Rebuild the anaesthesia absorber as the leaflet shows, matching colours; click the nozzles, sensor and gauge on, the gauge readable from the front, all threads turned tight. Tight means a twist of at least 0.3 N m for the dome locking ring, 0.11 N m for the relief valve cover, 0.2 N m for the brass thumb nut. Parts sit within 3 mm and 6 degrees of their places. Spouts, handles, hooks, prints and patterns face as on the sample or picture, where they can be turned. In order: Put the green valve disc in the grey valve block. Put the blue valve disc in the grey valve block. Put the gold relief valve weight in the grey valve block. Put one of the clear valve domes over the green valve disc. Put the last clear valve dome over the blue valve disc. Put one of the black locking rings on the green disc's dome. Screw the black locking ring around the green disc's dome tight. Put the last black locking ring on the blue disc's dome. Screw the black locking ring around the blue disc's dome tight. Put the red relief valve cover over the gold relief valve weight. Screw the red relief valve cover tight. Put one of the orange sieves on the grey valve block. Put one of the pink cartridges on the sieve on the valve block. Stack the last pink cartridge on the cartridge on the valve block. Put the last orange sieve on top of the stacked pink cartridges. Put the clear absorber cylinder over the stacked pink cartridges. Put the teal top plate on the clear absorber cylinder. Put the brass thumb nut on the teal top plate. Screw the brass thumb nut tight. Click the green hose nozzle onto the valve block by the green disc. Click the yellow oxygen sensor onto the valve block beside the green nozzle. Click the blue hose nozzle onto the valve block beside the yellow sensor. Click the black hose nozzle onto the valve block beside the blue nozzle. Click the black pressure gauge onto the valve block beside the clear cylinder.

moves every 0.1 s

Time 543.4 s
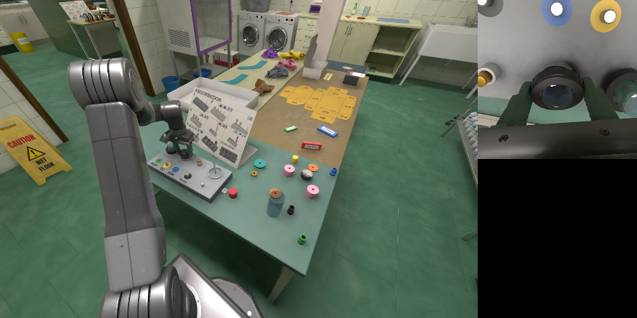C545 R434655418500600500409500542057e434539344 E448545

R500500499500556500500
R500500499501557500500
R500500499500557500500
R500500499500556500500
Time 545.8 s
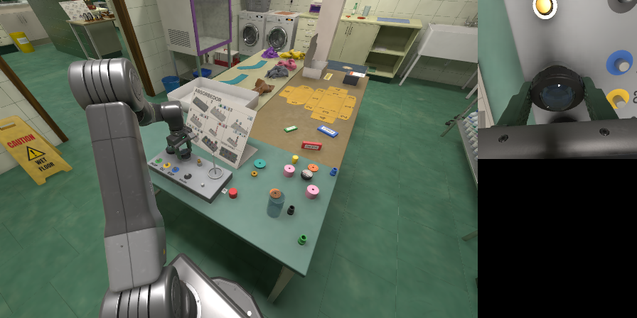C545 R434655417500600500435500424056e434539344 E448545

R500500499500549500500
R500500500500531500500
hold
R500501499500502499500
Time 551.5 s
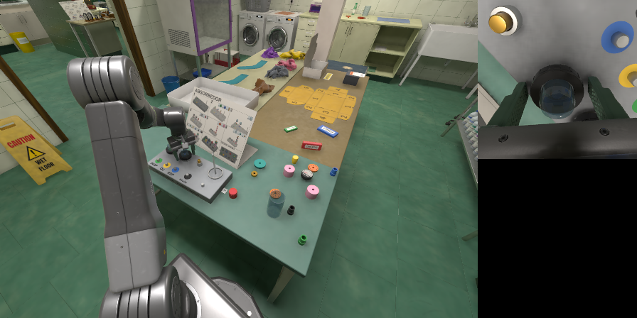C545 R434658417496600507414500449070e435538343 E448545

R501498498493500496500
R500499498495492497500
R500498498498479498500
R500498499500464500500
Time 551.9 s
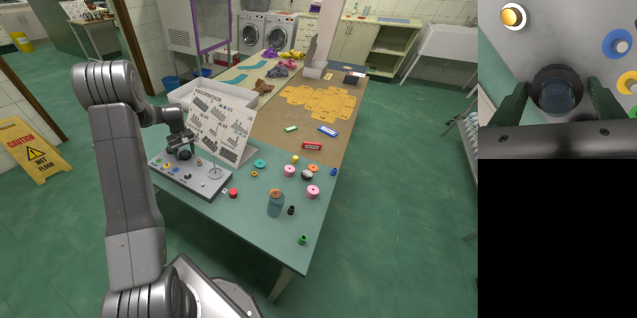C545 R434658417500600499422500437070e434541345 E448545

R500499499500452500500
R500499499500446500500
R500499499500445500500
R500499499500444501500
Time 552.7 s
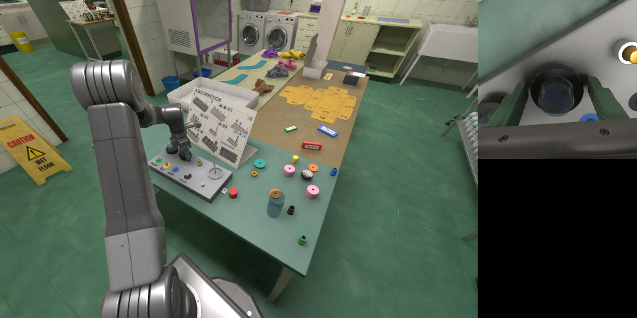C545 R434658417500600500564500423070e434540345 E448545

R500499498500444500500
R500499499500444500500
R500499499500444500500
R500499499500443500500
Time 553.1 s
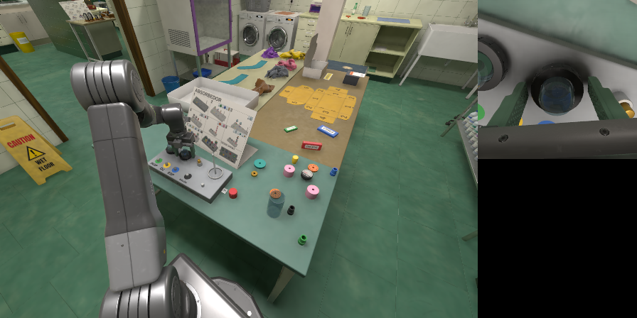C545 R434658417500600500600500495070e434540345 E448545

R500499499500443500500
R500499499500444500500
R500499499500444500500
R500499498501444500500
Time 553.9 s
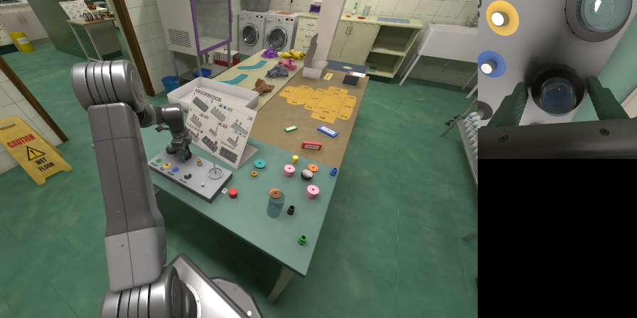C545 R434658417500600500496500600070e434541345 E448545

R501499499500444500500
R500499499500444500500
R500499499501444500500
R500499498501448500500
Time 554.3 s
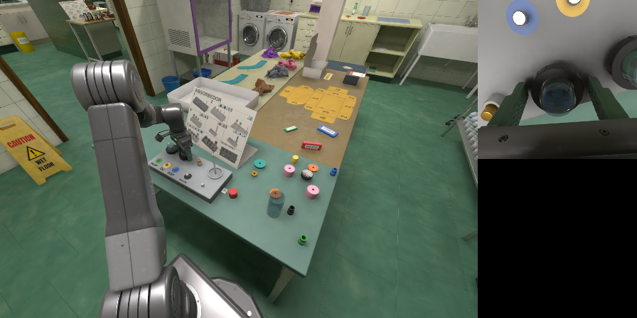C545 R434658417500600500423500564070e434541345 E448545

R500499498500457500500
R500499499500471500500
R500499499500487500500
hold
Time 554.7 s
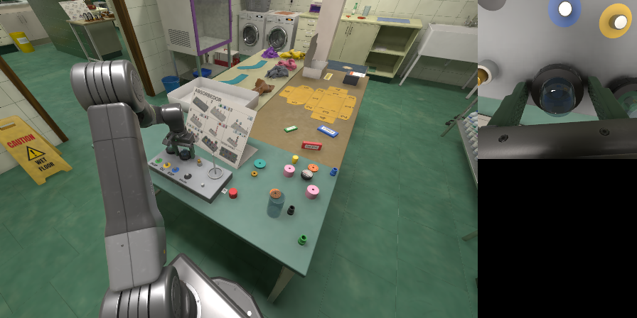C545 R434658417500600500403500525070e434541345 E448545

hold
R500499499500500500460
R500499499500500500460
R500499499500500500460
hold
R501499499501500500460
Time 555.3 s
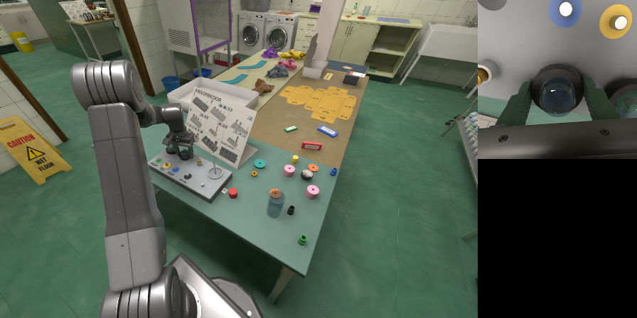C545 R434658417500600499403500525057e434541345 E448545

R500499499501500500490
R500499499500500500490
R500499499500500500490
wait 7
R500500499
hold
hold
hold
R500501499
hold
hold
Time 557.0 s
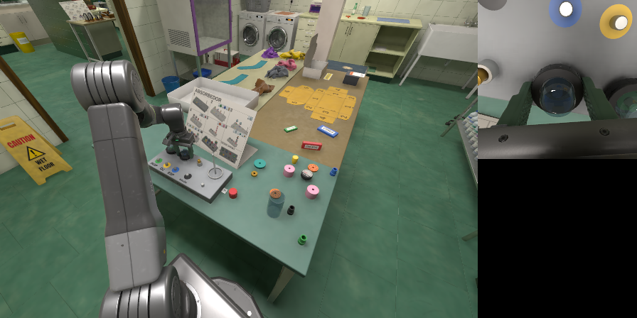C545 R434658417500600500403500525056e434541345 E448545

R500501499500518500500
R500501499500537500500
R500501499500549500500
R500501499500554500500
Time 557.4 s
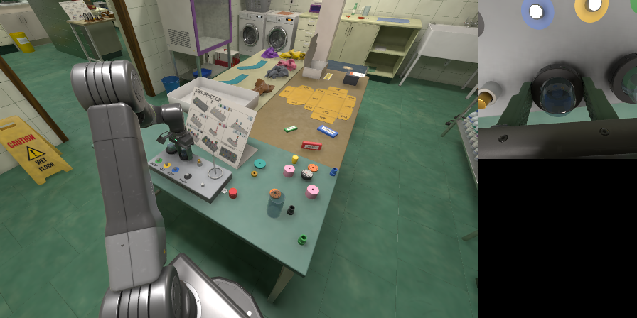C545 R434658417500600500423500564056e434541346 E448545

R500501499500556500500
R500501499500557500500
R501501499500557500500
R501501499500557500500
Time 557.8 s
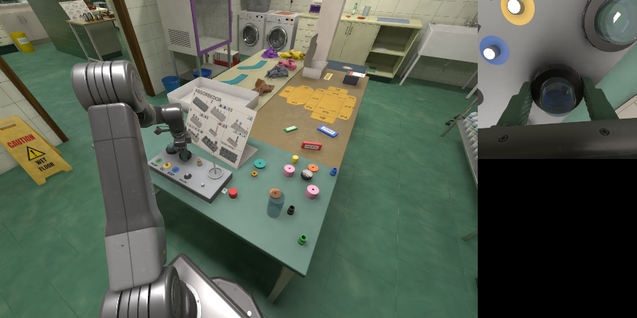C545 R434658417500600500494500600056e434541346 E448545

R501501498500557500500
R501501498500557500500
R500501498500557500500
R500501498500557500500
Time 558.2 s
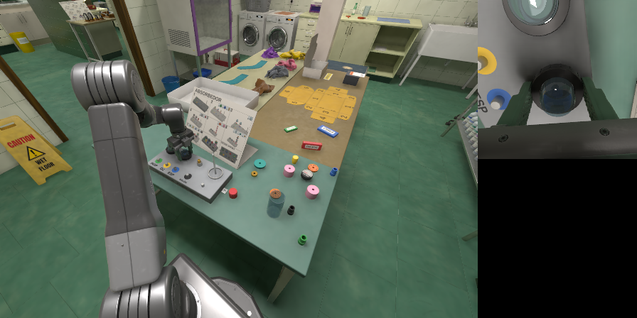C545 R434658417500600500562500578056e434541345 E448545

R500501498500557500500
R501501498500557500500
R501501498500557500500
R500501498500557500500
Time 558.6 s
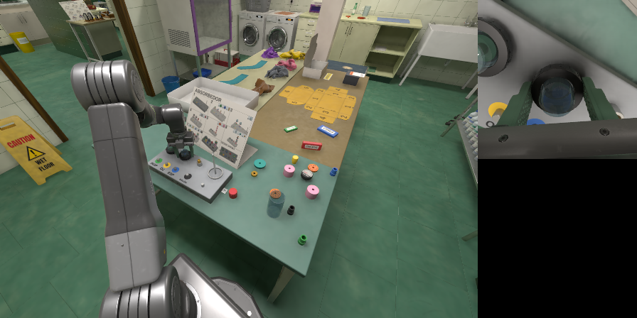C545 R434658417500600500600500497056e434541345 E448545

R500501498500557500500
R500501498500557500500
R500501498500557500500
R500501498500557500500
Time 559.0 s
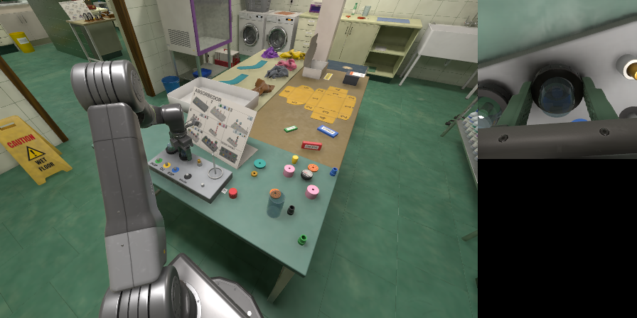C545 R434658417500600500565500424056e434541345 E448545

R500501498500557500500
R500501498500557500500
R500501498500557500500
R500501498500557500500
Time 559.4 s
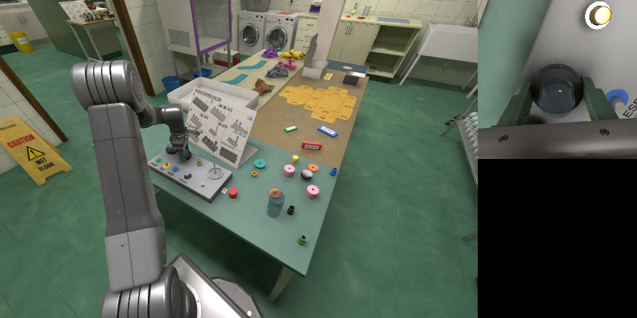C545 R434658417500600500488500401056e434541345 E448545

R500501498500557500500
R500501498500557500500
R500501499500552500500
R500501499500545500500
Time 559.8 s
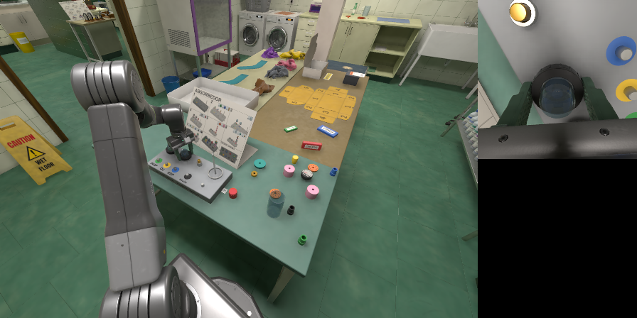C545 R434658417500600500420500440056e434541346 E448545

R500501499500527500500
R500501499500510500500
hold
hold
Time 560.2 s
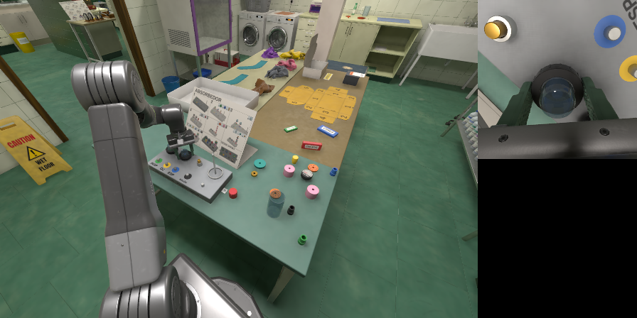C545 R434658417500600500408500461056e434541346 E448545

R500501499500501500511
hold
hold
hold
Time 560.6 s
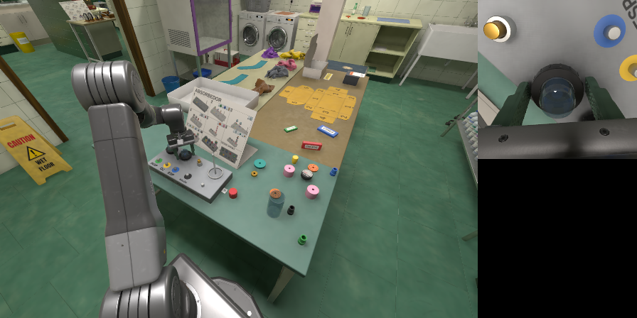C545 R434659417500600500408500461067e434541346 E448545

hold
hold
R500498498500496500500
R500498498500477500500
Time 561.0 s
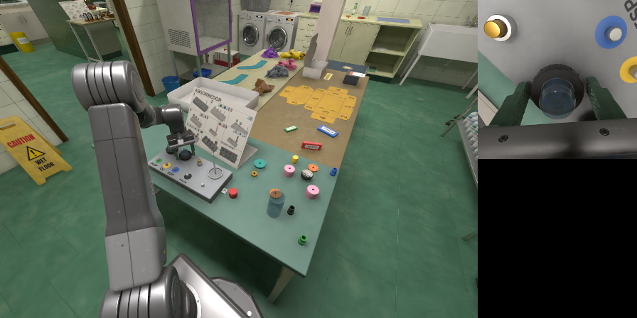C545 R434659417500600500410500456067e434541346 E448545

R500497499500456501500
R500498499500446501500
R501498499500444500500
R500499498500444500500
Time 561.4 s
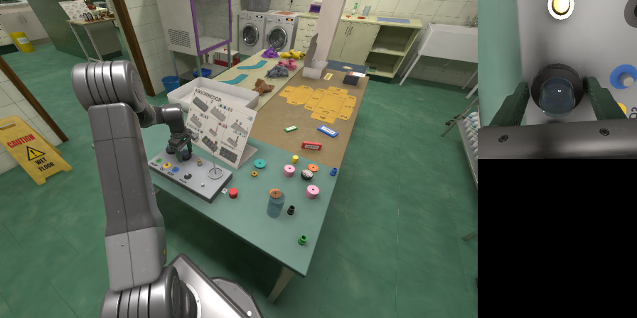C545 R434658417500600500458500409067e434541345 E448545

R500499499500444500500
R500499499500444500500
R500499499500444500500
R500499498500444500500
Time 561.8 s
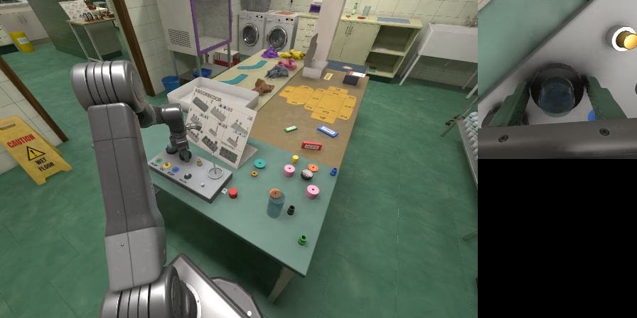C545 R434658417500600500539499408067e434541345 E448545

R500499499500444501500
R500499499500444501500
R501499499500444500500
R501499498501443500500
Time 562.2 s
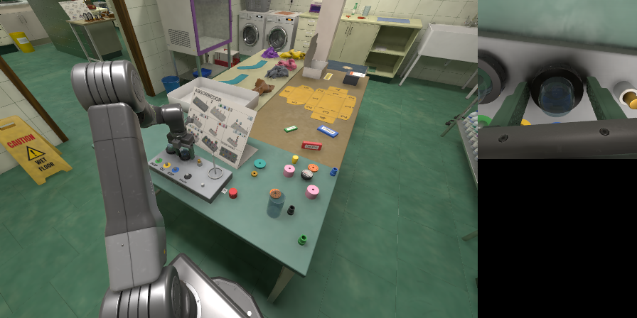C545 R434658417500600500594500466067e434541345 E448545

R500499499500443500500
R500499499500444500500
R500499499500444500500
R500499498500444500500
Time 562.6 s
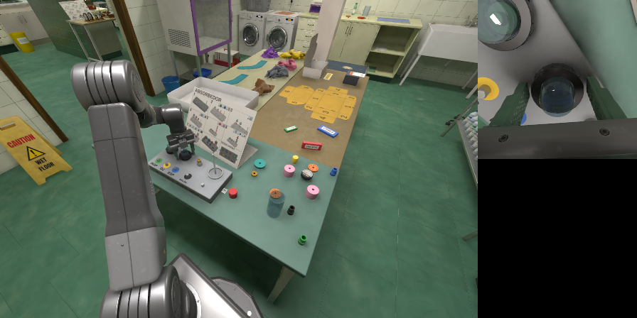C545 R434658417500600500588500547067e434541345 E448545

R500499499500444500500
R500499499500444500500
R500499499501444500500
R500499498501444500500
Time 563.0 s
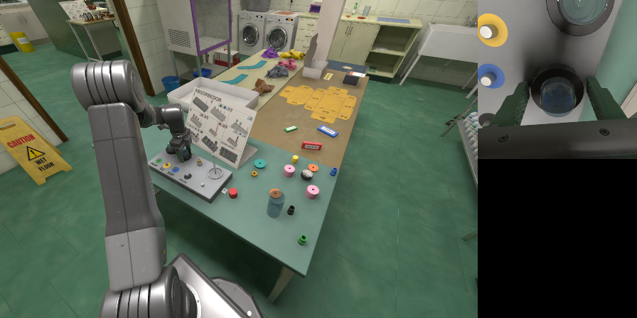C545 R434658417500600500515500599067e434541345 E448545

R500499498500444500500
R500499499500444500500
R501499499500444500500
R501499499500444500500
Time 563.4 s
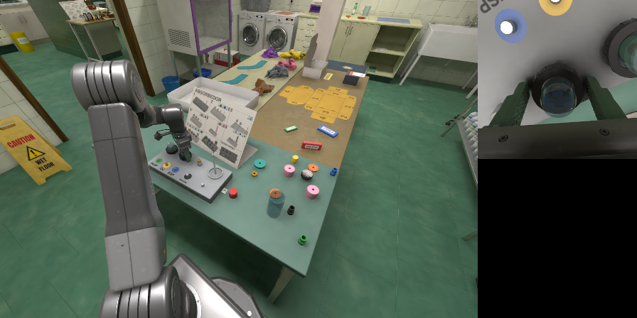C545 R434658417500600500437500578067e434541345 E448545

R500499499500444500500
R500499499500444500500
R500499499500447500460
R500499499500467500460
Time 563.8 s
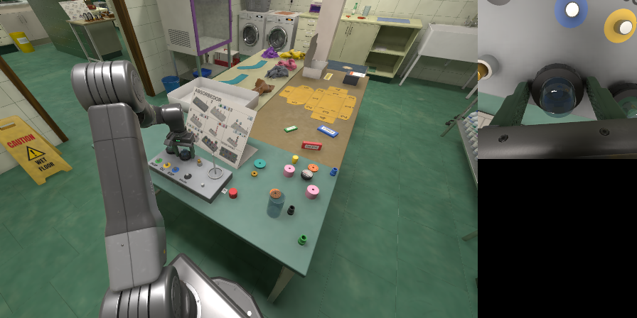C545 R434658417500600499402500518067e434541345 E448545

R500499499501488500460
hold
R500499498500500500500
R500499498500500500490
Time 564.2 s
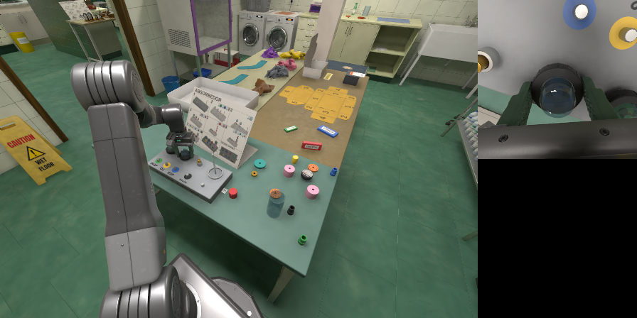C545 R434658417500600500400500507056e434541345 E448545

R500499498500500500490
R500499498500500500490
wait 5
R500499498500515500500
R500499498500531500500
R500499498500544501500
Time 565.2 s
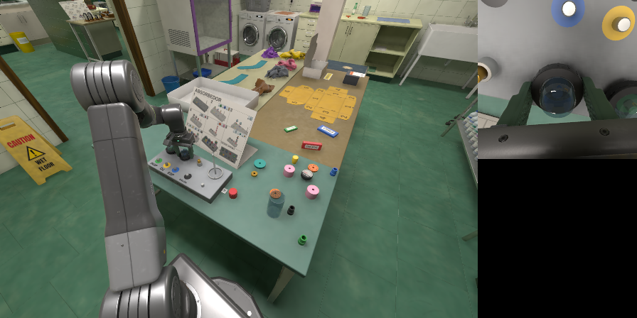C545 R434658417500600500404500528056e434541345 E448545

R500499498500552501500
R500499498500556500500
R500499498500557500500
R500499498500557500500
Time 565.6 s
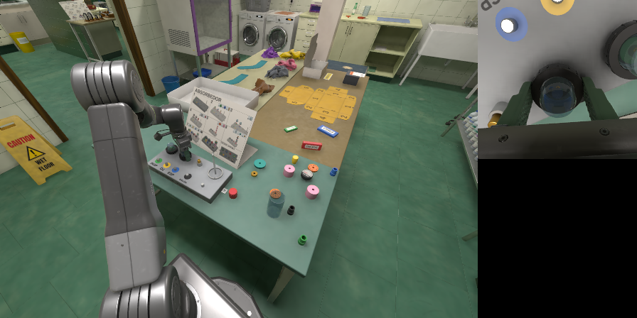C545 R434658417500600500443500582056e434541345 E448545

R500499498500557500500
R500499498500557500500
R500499498500557500500
R500499498501557500500
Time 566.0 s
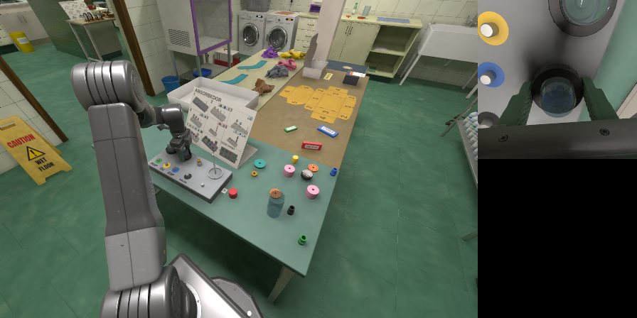C545 R434658417500600500533500595056e434541345 E448545

R500499498501557500500
R500499498500557500500
R500499498500557500500
R500499498500557500500
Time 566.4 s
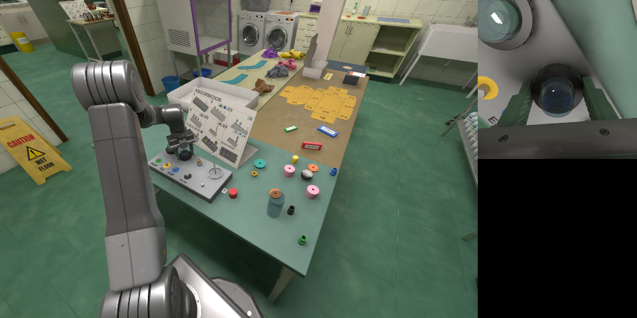C545 R434659417500600500592500539056e434541345 E448545

R500499498500557500500
R500499498500557500500
R500499498500557500500
R500499498500557500500
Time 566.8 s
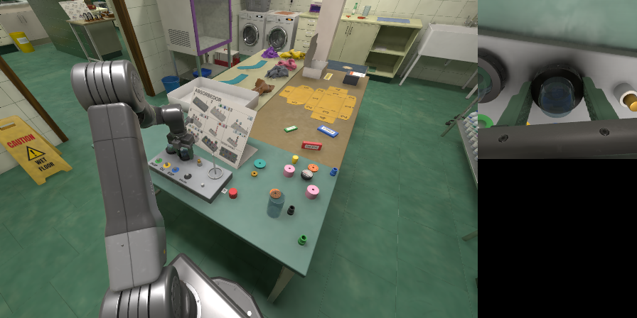C545 R434659417500600500595500468056e434541345 E448545

R500499498500557500500
R500499498499557500500
R500499498499556500500
R500499498500556500500
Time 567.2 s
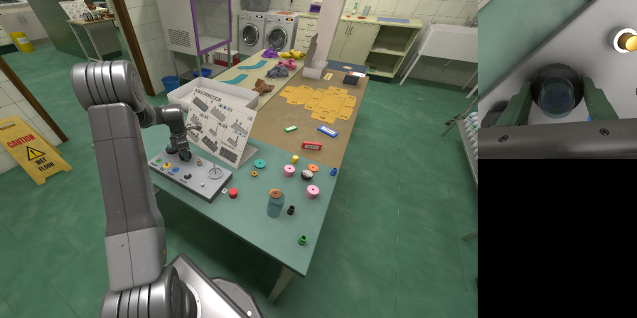C545 R434659417500600500540500408056e434541345 E448545

R500499498499556500500
R500499498499557500500
R500499498500555500500
R500499498500548500500
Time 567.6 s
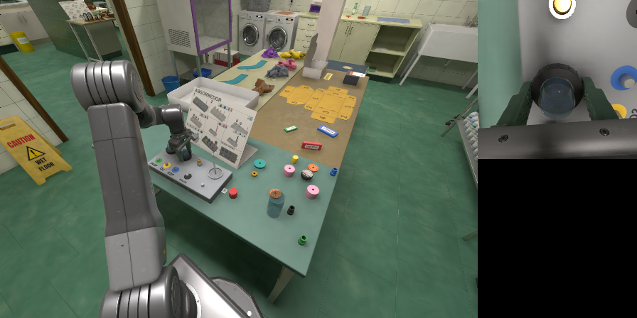C545 R434659417500600500451500413056e434541345 E448545

R500499498499538500500
R500499498499522500500
R500499498500508500500
hold
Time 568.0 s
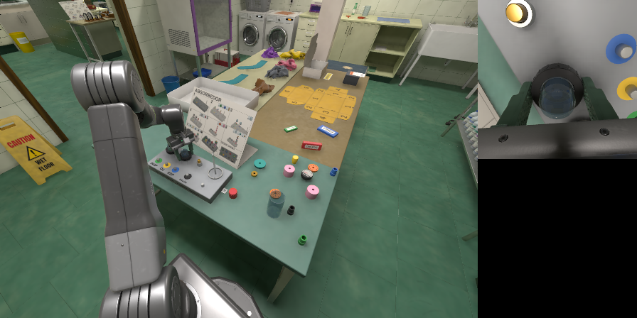C545 R434659417500600500423500436056e434541345 E448545

hold
R500499498500500501511
hold
hold
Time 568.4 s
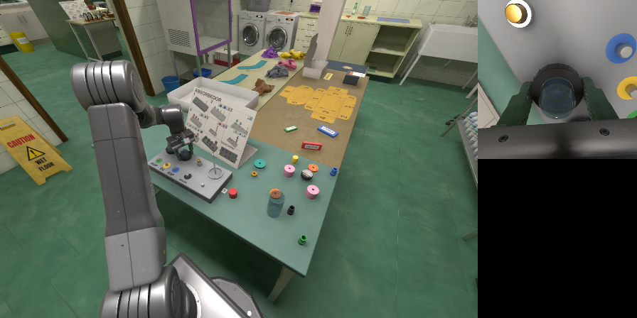C545 R434659417500600500423500436056e434541345 E448545

hold
hold
hold
R501499499500496500500
R500499499500477500500
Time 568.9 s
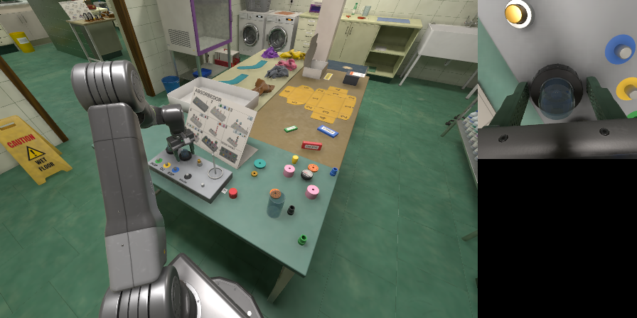C545 R434659417500600500423500436067e434541345 E448545

R500499499500456500500
R500499499500446500500
R500499499500444500500
R500499499500444500500
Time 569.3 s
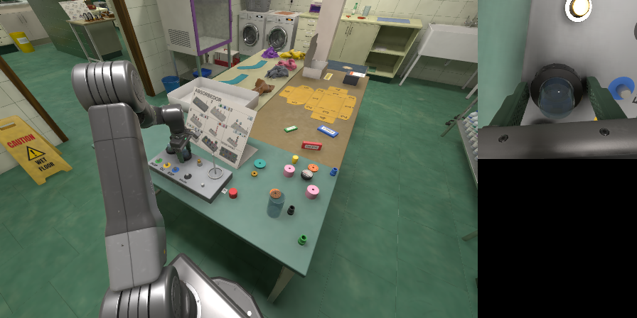C545 R434659417500600500486500401067e434541346 E448545

R500499499500444500500
R500499499500444500500
R500499499500444500500
R500499499500444500500
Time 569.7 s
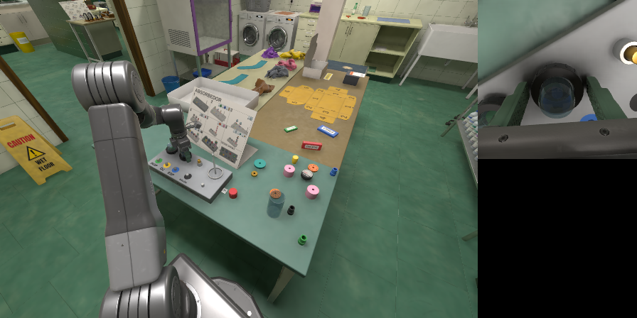C545 R434659417500600500564500423067e434541346 E448545

R501499499500444500500
R501499499500443500500
R500499498500443500500
R500499498500444500500
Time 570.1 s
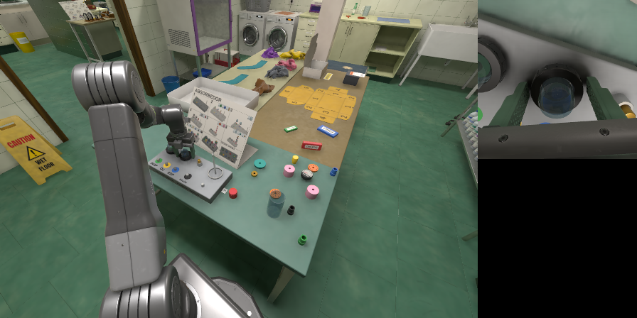C545 R434659417500600500600500496067e434541346 E448545

R500499499500444500500
R500499499500444500500
R500499499500444500500
R500499499500444500500
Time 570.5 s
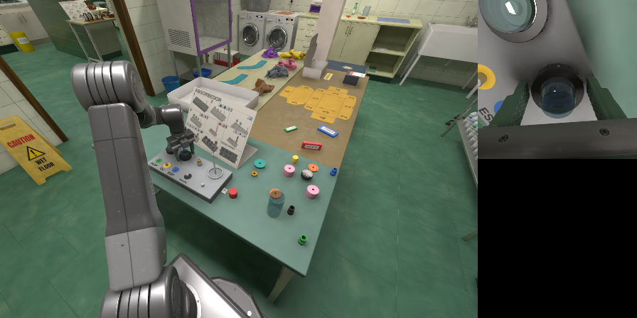C545 R434659417500600500571500571067e434541346 E448545

R500499499500444501500
R500499498500444500500
R501499498500444500500
R500499499500444500500
